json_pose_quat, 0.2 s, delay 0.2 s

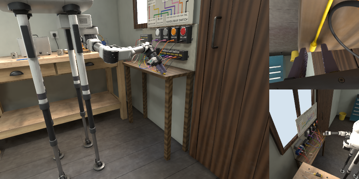R 642 -373 782, 21 -63 -75, 95 31 1, 28. Base. Camera -113 -1271 1061, 46 82 -33, 86 -50 -5
{"arm": {"position": [0.642, -0.373, 0.782], "rotation": [0.289, 0.551, 0.756, -0.205], "gripper": 0.028}, "base": [0.000, 0.000, 0.000]}

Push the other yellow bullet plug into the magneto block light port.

{"arm": {"position": [0.642, -0.374, 0.776], "rotation": [0.290, 0.549, 0.757, -0.205]}}
